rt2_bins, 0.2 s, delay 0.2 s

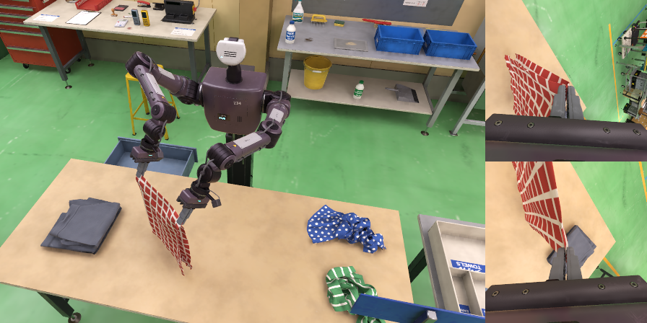R 574 -281 1219, 39 -31 -87, 68 -54 50, 2. L 755 -44 1219, 52 -40 -75, 59 -47 66, 3. Base. Camera 1369 291 2217, -68 -13 -72, -20 98 1

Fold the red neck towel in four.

0 128 128 128 128 128 128 255 128 128 128 128 128 128 245 128 128 128
